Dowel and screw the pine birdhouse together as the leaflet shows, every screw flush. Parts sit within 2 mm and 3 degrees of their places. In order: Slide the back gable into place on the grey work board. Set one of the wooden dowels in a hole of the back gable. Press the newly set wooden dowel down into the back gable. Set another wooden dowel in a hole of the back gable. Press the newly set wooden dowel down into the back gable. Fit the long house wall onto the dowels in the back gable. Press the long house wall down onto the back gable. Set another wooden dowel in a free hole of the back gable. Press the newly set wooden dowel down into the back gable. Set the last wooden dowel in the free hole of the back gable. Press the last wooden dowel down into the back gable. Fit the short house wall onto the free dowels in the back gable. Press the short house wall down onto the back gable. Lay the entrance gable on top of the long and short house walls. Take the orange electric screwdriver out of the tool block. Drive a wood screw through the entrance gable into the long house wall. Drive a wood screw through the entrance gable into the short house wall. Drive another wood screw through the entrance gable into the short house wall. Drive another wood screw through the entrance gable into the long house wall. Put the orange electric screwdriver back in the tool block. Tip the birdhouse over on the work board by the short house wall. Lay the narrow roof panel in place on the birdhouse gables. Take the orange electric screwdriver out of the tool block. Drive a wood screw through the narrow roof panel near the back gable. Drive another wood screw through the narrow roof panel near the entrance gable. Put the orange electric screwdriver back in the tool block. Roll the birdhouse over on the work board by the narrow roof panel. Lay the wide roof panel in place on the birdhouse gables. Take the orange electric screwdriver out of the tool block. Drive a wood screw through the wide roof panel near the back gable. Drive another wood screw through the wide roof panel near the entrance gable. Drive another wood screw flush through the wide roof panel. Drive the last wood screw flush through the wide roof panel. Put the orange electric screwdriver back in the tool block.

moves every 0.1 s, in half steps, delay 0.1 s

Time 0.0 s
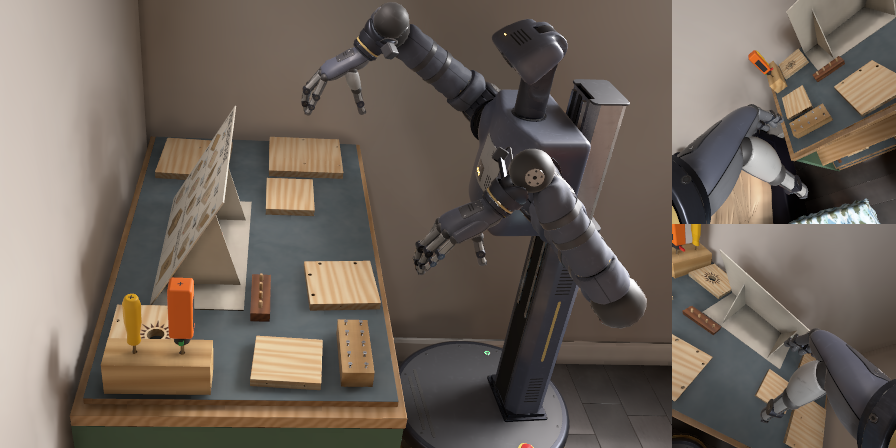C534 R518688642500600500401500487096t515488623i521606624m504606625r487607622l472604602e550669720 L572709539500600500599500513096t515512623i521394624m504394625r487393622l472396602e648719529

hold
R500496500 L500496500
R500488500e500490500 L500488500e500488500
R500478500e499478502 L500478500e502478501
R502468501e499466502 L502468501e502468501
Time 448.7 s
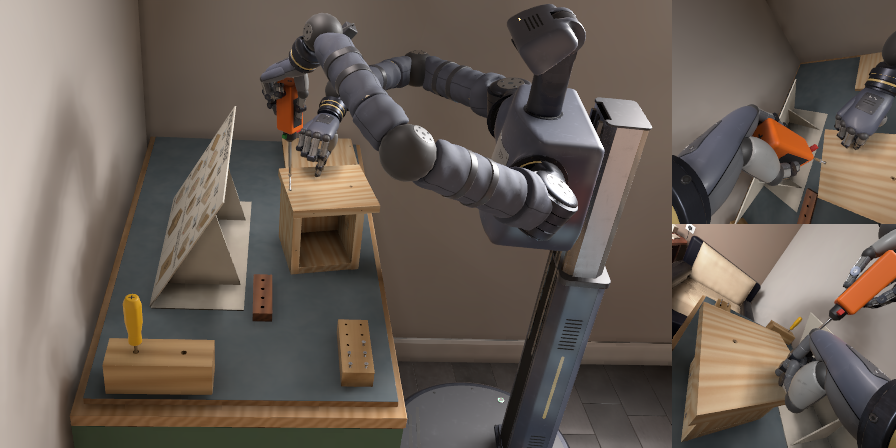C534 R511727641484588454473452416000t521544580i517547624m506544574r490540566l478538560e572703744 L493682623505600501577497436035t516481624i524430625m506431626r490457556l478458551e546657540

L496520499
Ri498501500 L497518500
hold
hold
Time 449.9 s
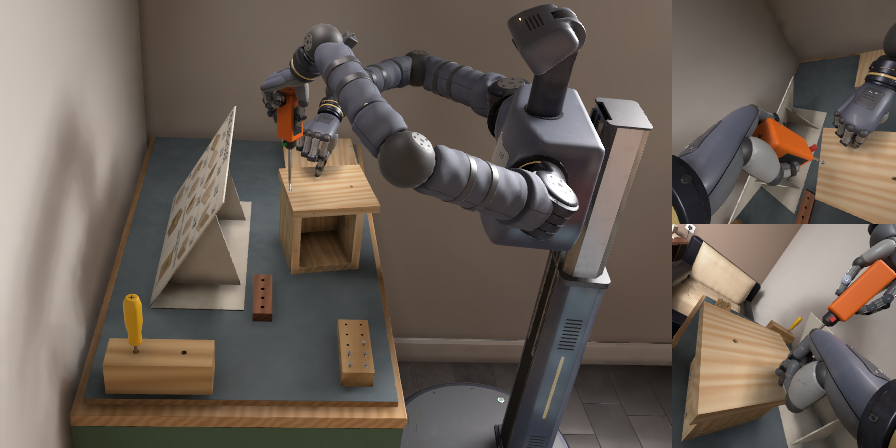C534 R511727641484588455473452416000t521544580i517548624m506544574r490540566l478538560e572703744 L493686623504600501577497436035t516481624i524431625m506431626r490457556l478458551e545660538

L496528499
L496534499
R497522498i498502500 L496536499
L494540501
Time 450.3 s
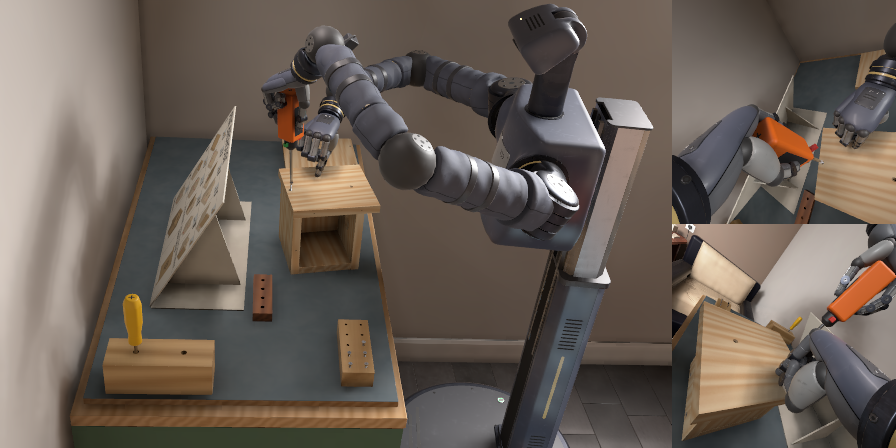C534 R511727641484588455473452416000t521544580i517548624m506544574r490540566l478538560e572703744 L494686623504600502577498437035t517482624i523431625m506431625r490457556l478458551e545660538

Ri498502500 L493540500
Ri498502500 L493542500
R495522496i498503500 L494542498
Ri498503500 L494542498
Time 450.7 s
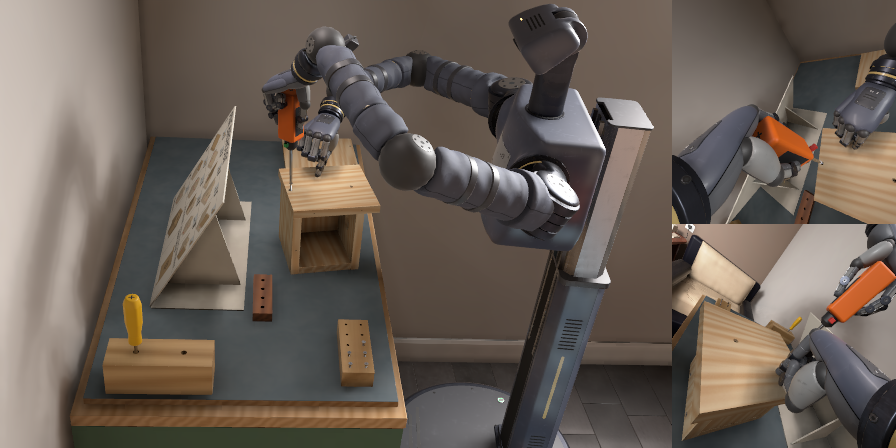C534 R511727641484588455473452416000t521544580i517549625m506544574r490540566l478538560e572703744 L494687623504600502577498437035t518482624i523431625m505432625r490457556l478458551e545660538

Ri498503500 L492544497
Ri498504500
L491544499
Ri498504500 L491544499
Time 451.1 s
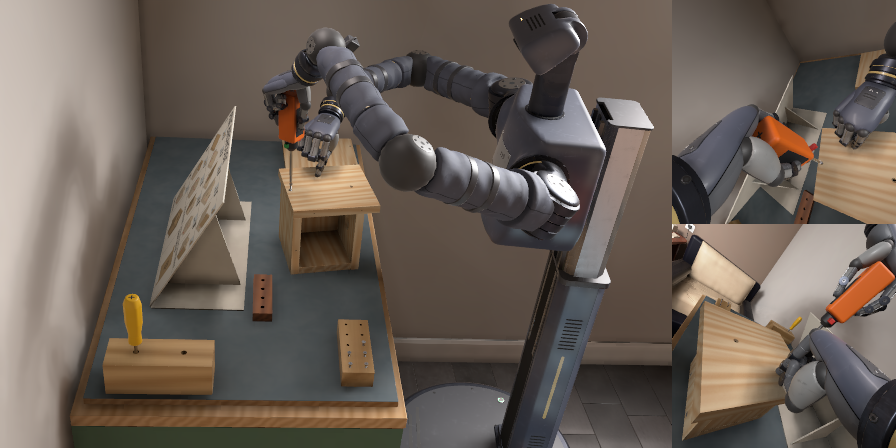C534 R511727641484588455473452416000t521544580i517549625m506544574r490540566l478538560e572703744 L494687623504600502577498437035t519482624i523430625m505432625r490457556l478458551e545661538

Ri498504500 L492544497
Ri498505500 L492544497
L492544497
L492544497
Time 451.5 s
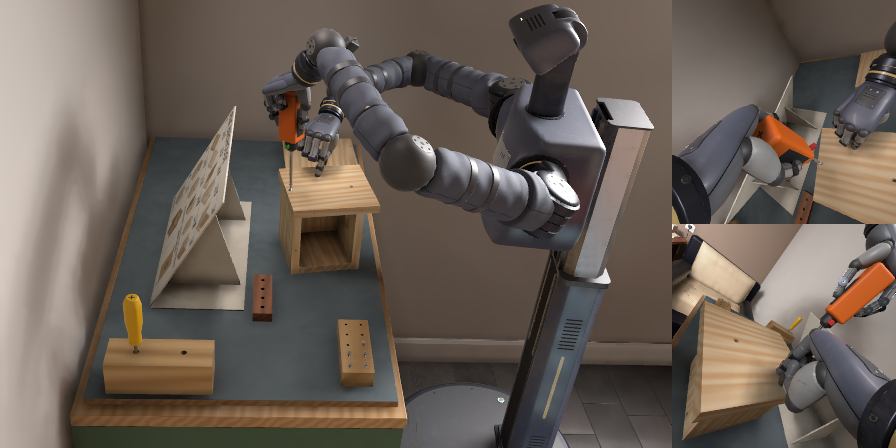C534 R511727642484588455473452416000t521544580i517550625m506544574r490540566l478538560e572703744 L494688623504600502577498437035t520482624i523430625m505433624r490457556l478458551e545661538

hold
Ri497505501 L492544497
L492544497
hold
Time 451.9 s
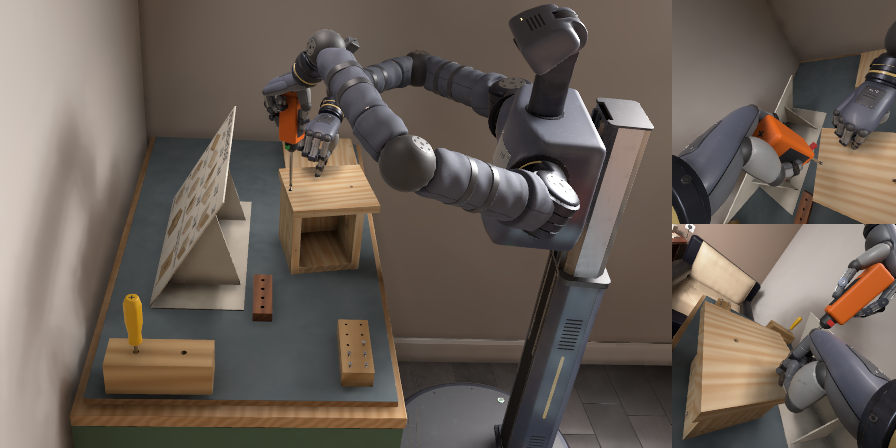C534 R511727642484588455473452416000t521544580i517550625m506544574r490540566l478538560e572703744 L494688624504600502578499437035t521482624i523430625m505433624r490457556l478458551e545661537

Ri497506501 L491544496
L491544496
R494524495 L492544497
L492544497
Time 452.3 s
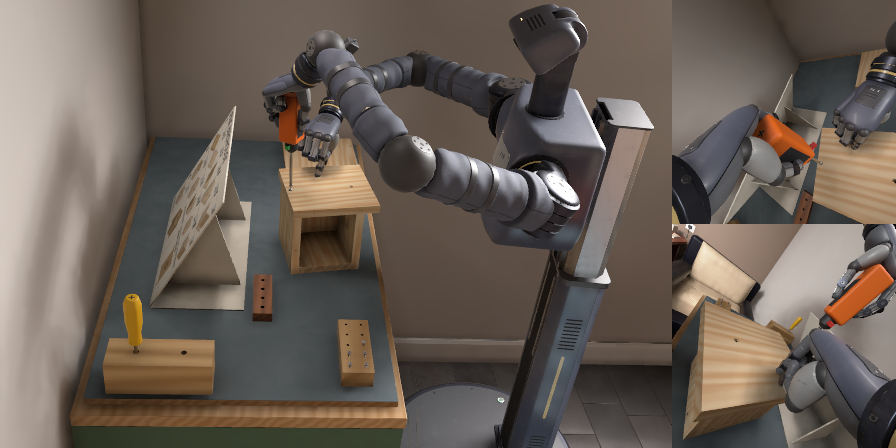C534 R511727642484588455474452416000t521544580i517550625m506544574r490540566l478538560e572703744 L494688623504600502578498437035t522482624i523430625m505434624r490457556l478458551e545661537

L492544497
L492544497
L492546497
hold
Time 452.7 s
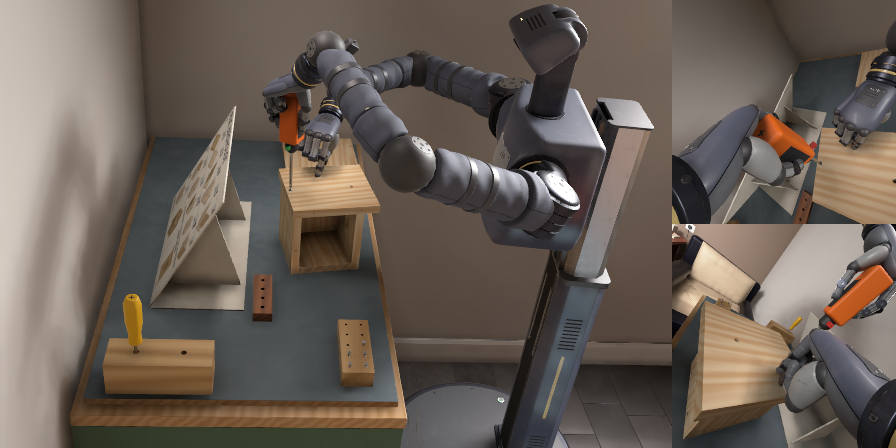C534 R511727642484588455474452416000t521544580i517551625m506544574r490540566l478538560e573703744 L494689624503600502578499437034t523482624i523430625m505434624r490457556l478458551e545661537

hold
hold
L494544495
Ri498505501 L494546495
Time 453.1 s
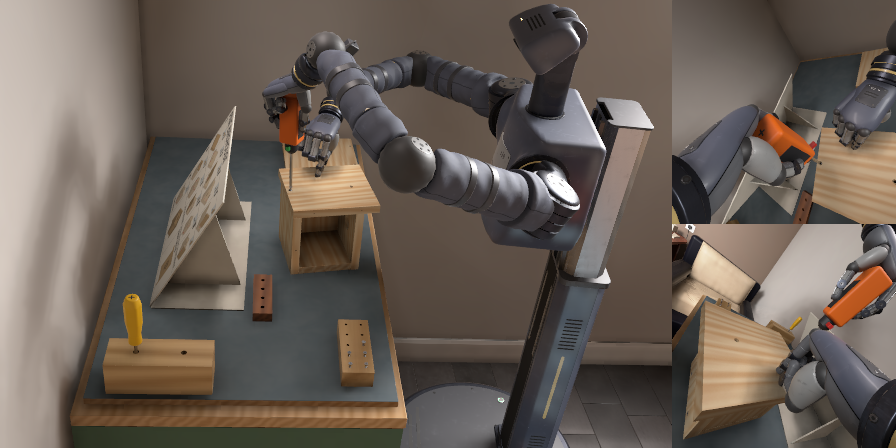C534 R511727642484588454474452417000t521544580i517551625m506544574r490540566l478538560e573703744 L494689624503600502578499437034t524482624i522430625m505434624r490457556l478458551e545661537

hold
Ri498504500
hold
L492546497
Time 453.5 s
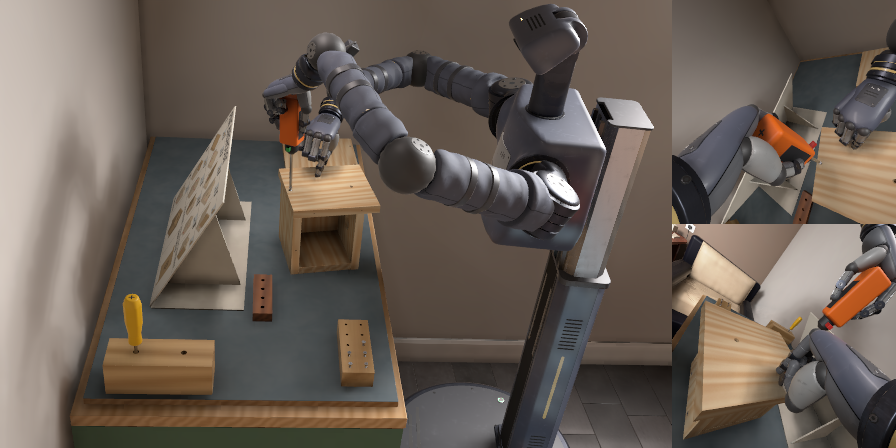C534 R511727642484588454474452417000t521544580i517551625m506544574r490540566l478538560e573703744 L494690623503600502578499437034t524481624i522430625m505434624r490457556l478458551e545662537

hold
hold
hold
L492546497
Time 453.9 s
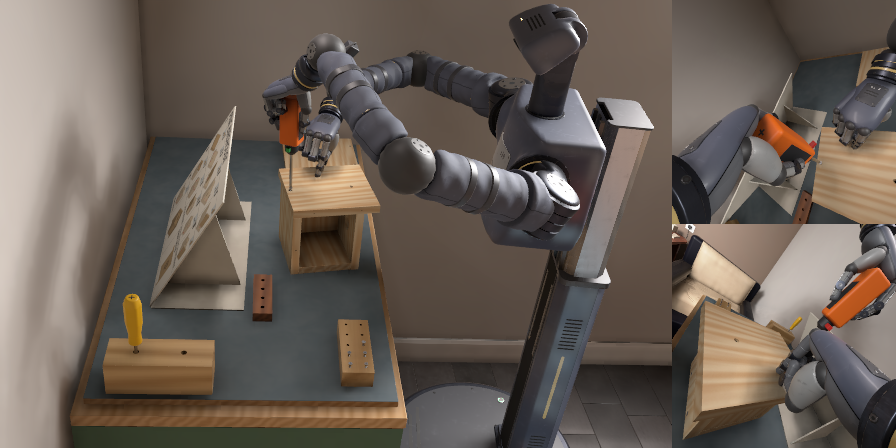C534 R511727642484588454474452417000t521544580i517550625m506544574r490540566l478538560e573703744 L494690623503600502578499437034t525481624i522430625m505434624r490457556l478458551e545662537

hold
Lt494466490
hold
L494544498
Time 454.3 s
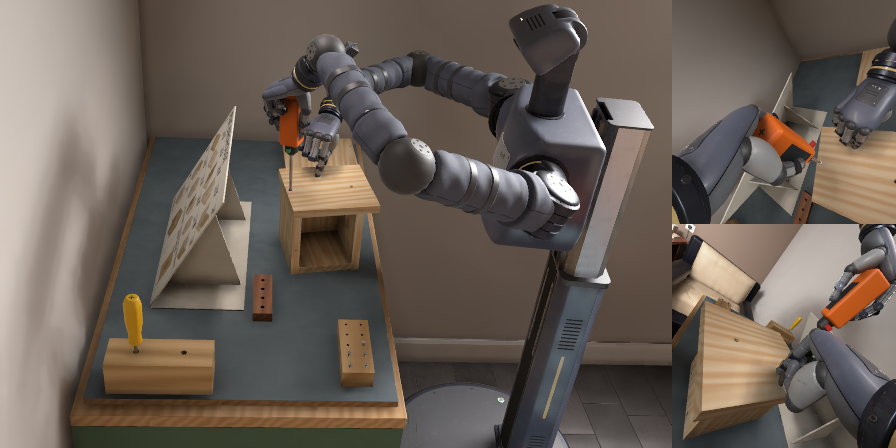C534 R511727642484588455474452417000t521544580i517550625m506544574r490540566l478538560e573703744 L494690623503600502578499437034t526481623i522430625m505435624r490457556l478458551e545662537

L494544498
L494546498
hold
hold
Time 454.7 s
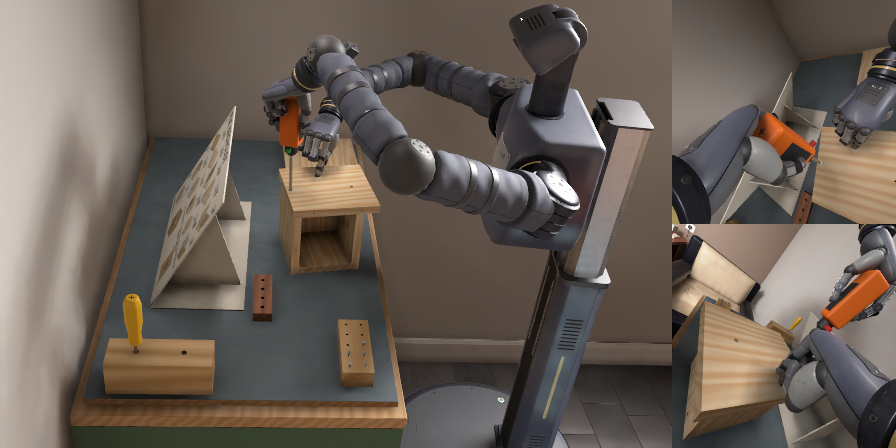C534 R511727642484588455474452416000t521544580i517550625m506544574r490540566l478538560e573703744 L494691623503600502578499438033t527481623i522429625m505435624r490457556l478458551e545662537

hold
L494546498
hold
L495546496
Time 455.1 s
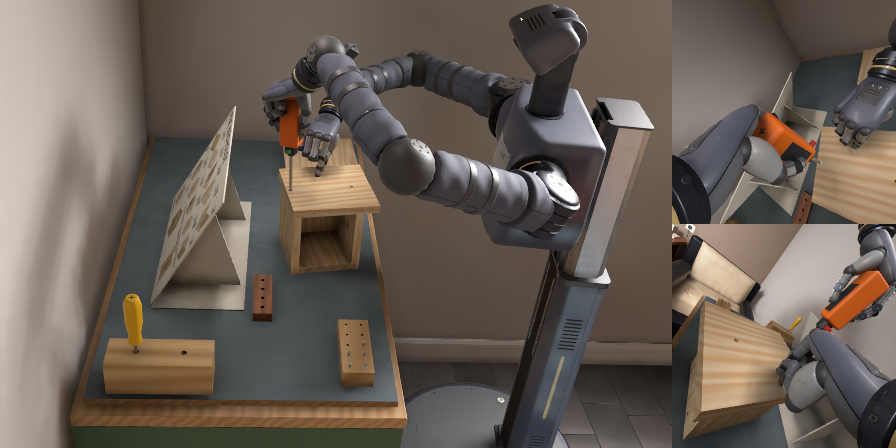C534 R511727642484588455474452416000t521544580i517550625m506544574r490540566l478538560e573703744 L494691623503600502578499438033t528481623i522429625m505435624r490457556l478458551e545662537

hold
L494546498
Ri498505501
L496546499
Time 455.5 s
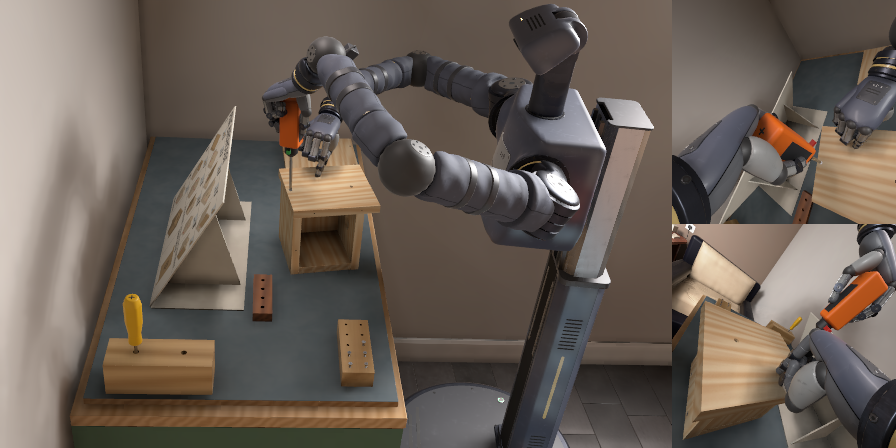C534 R511727642484588455474452416000t521544580i517550625m506544574r490540566l478538560e573703744 L494691623503600502578499438033t528481623i522429625m505435624r490457556l478458551e545662536

L496548499
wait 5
L496548499
hold
hold
hold
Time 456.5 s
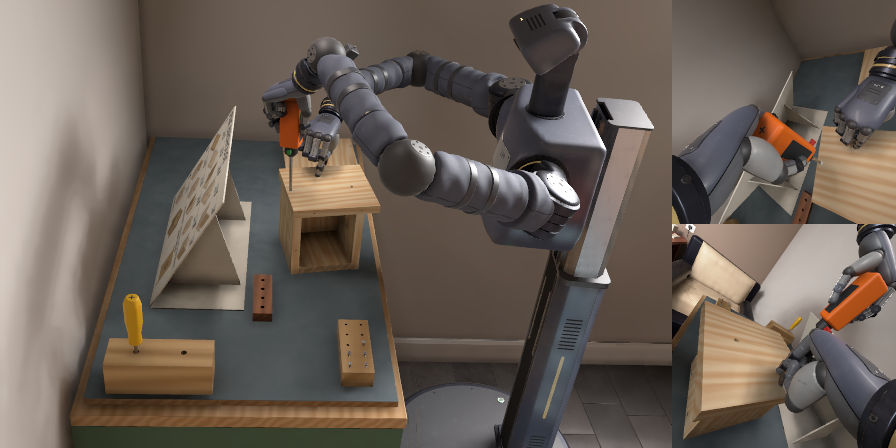C534 R511727642484588455474452416000t521544580i517550625m506544574r490540566l478538560e573703744 L494691623502600502579499438033t530480623i521429625m505436624r490457556l478458551e545662536

L496534499
L496520499
L494504501
L496488499
R494522495 L497470498
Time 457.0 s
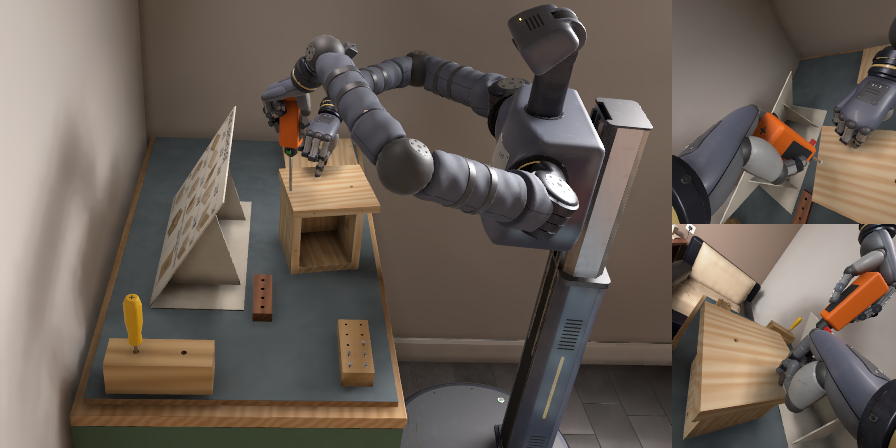C534 R511727642484588454474452417000t521544580i517550625m506544574r490540566l478538560e573703745 L494690623504600501578497437034t526481624i523429626m505434625r490457556l478458551e544662538

L496456499t498466489i499518495m500516493
L496454499t501465489m500517493
R497522498 L496464499501502498500
L496480499t502465489e504486505
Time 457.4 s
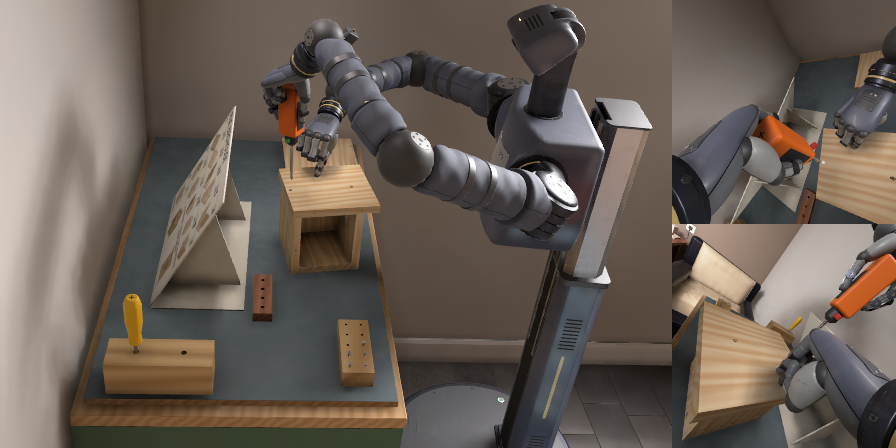C534 R511727641484588454474452416000t521544580i517550625m506544574r490540566l478538560e572703744 L494683623505600501577497436035t522482624i523430626m506433625r490457556l478458551e545659540

hold
L496500499t503465489i498518495
L496502499500500500500
L496502495
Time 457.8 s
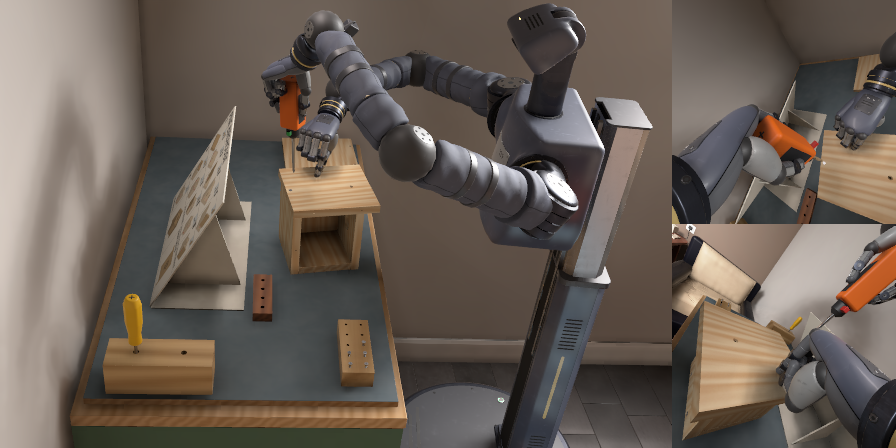C534 R511727641484588454474452416000t521544580i517550625m506544574r490540566l478538560e573703744 L494680623505600501577497436034t526481624i523430626m506434625r490457556l478458551e545657540

L505508479
L516516457
L526524433
L535530414502500501500t500466489i498519495
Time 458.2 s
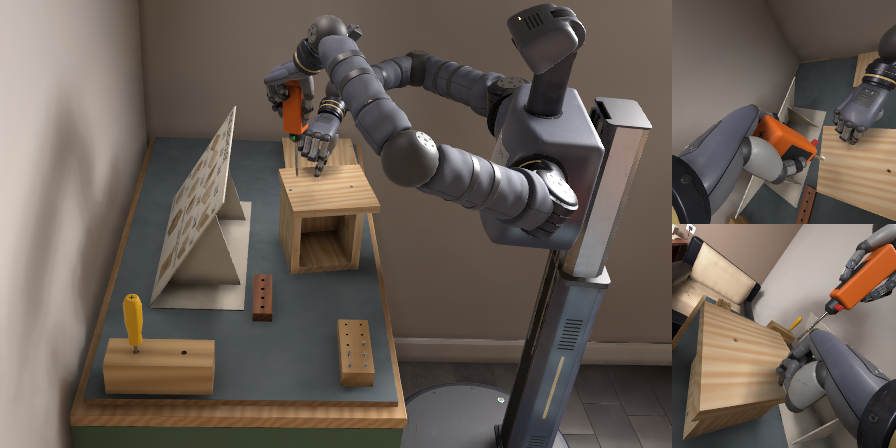C534 R511727642485588454474452416000t521544580i517551625m506544574r490540566l478538560e573703744 L496681619505600501577497436034t528481624i523429626m506434625r490457556l478458551e547659535

L541532406e549526405
L543534403499500502500
L543534403
L542534404500500500500
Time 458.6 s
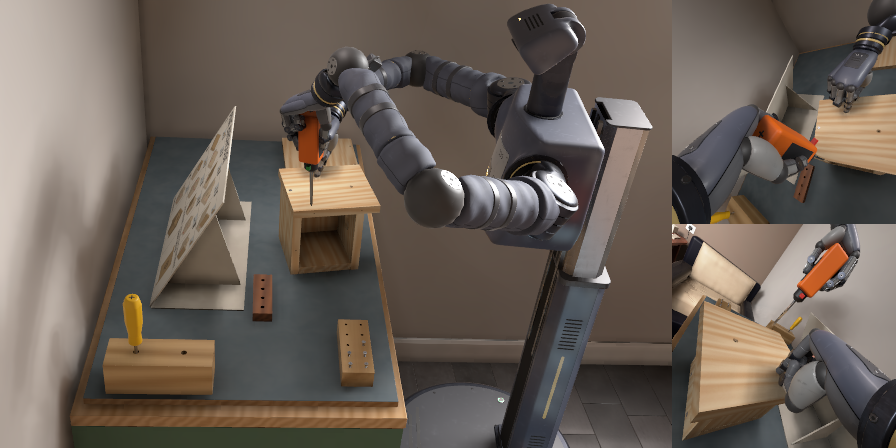C534 R511727641484588454474452416000t521544580i517550625m506544574r490540566l478538560e573703745 L505688599503600501577499436033t530481624i522429626m506435625r490457556l478458551e557665515

L542534402
L542536402500500500500e582542428
L543534403e590542434
L545534404500500500500e593546444
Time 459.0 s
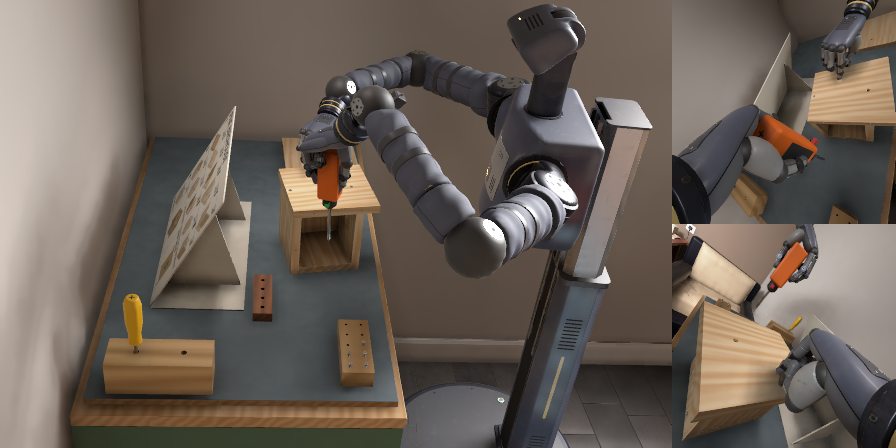C534 R511727641484588454474452416000t521544580i517550625m506544574r490540566l478538560e573703744 L516696577502600502577500436033t531480624i522429626m506435625r490457556l478458551e573675497

L543534403500500500500e596548453
L543534403500500500500
L542534404
L541536406500500500500
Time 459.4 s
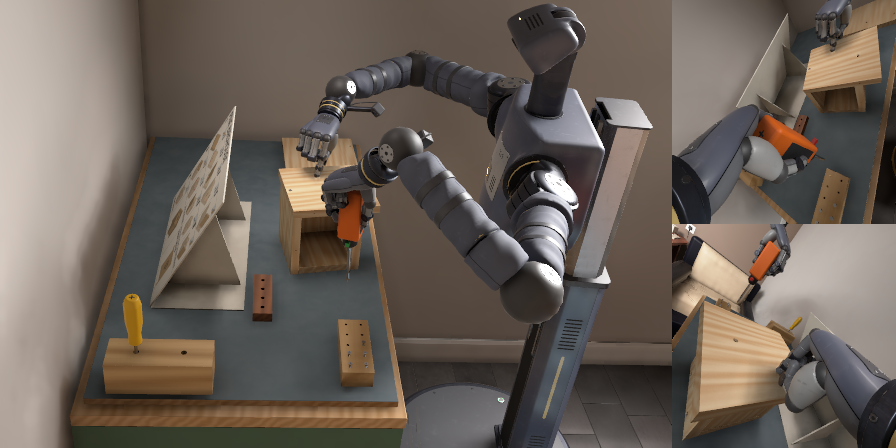C534 R511727641484588454474452416000t521544580i517550625m506544574r490540566l478538560e573703744 L528705553500600502577501436033t531480624i522429626m506436625r490457556l478458551e601689485

L534538419
L527542438
L512544467
L500542490
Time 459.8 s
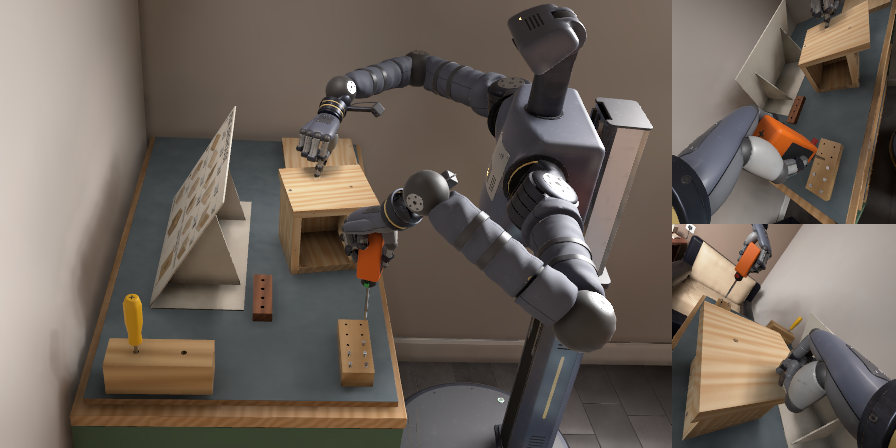C534 R511727641484588454473452416000t521544580i517550625m506544574r490540566l478538560e573703744 L535712538499600502577502436033t531480624i522429626m506436625r490457556l478458551e615694483

L496524499
hold
L494500501500500500500
Ri498504500
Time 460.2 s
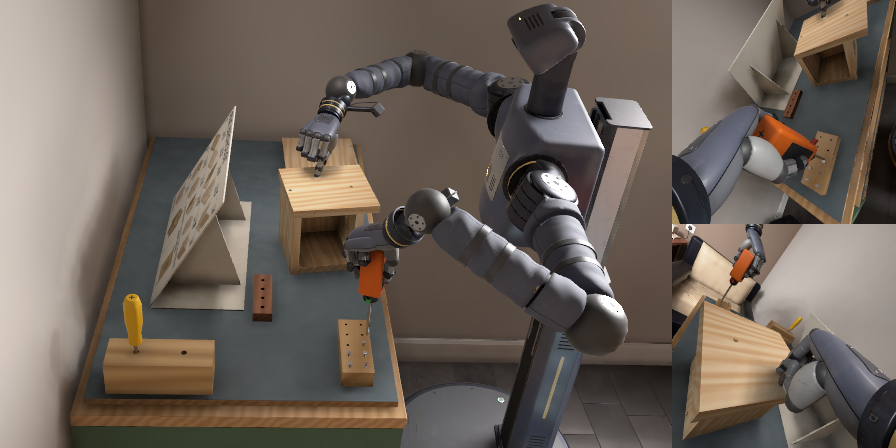C534 R511727641484588454474452416000t521544580i517551625m506544574r490540566l478538560e573703744 L536718537500600502577502436033t531480624i522429626m506436625r490457556l478458551e619695483

hold
L497502498498500503500
L495502496495500504500
L495500496496500502500
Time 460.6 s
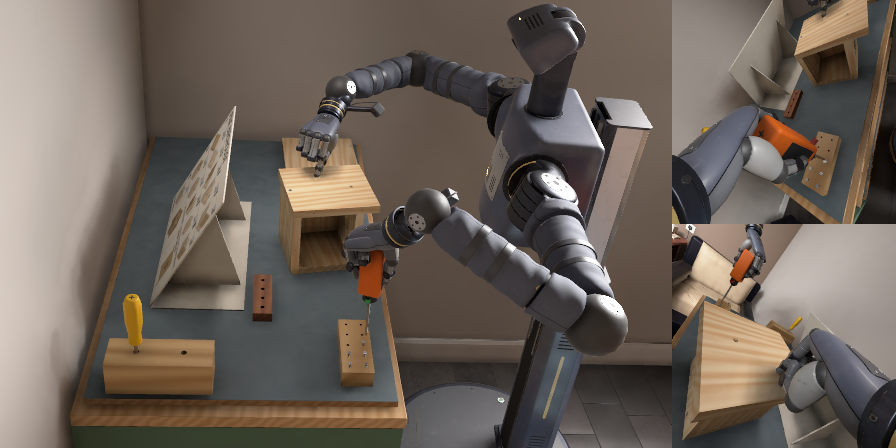C534 R511727641484588454474452416000t521544580i517550625m506544574r490540566l478538560e573703744 L536718536498600501577502436033t531480624i522429626m506436625r490457556l478458551e619695483

L496500499
hold
hold
hold
L496504502
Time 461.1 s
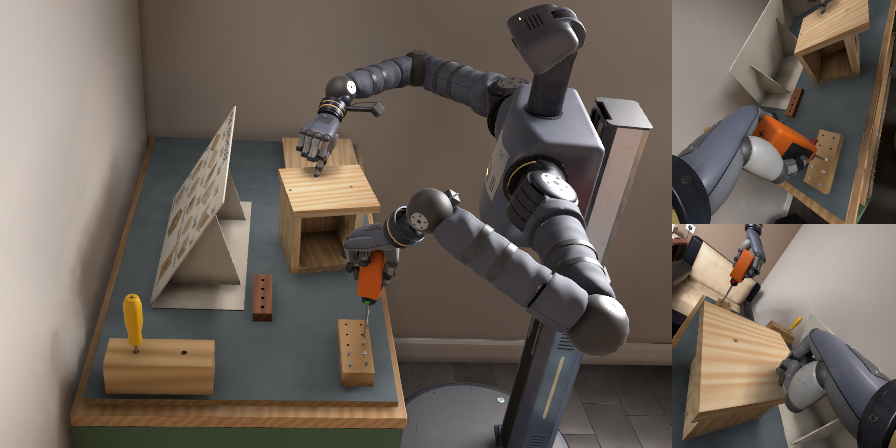C534 R511727641484588454474452416000t521544580i517550625m506544574r490540566l478538560e573703744 L536718536497600499577502436033t531480624i522429626m506436625r490457556l478458551e619695483

L496510502
L497512500
L497512500
L496512499t496466490m500515493
